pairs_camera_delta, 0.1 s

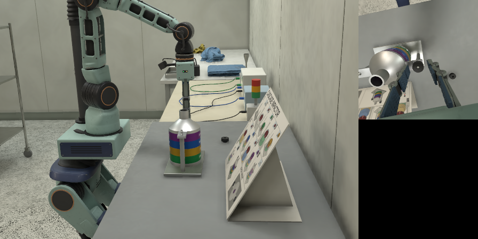R 26 -29 1577, 4 96 27, 0 -27 96, 50. Base. Camera 1442, -4 -96 -28

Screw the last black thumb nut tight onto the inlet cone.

position x=+8 y=-20 z=+2 rotation rx=+0.0 ry=-1.2 rz=-0.4
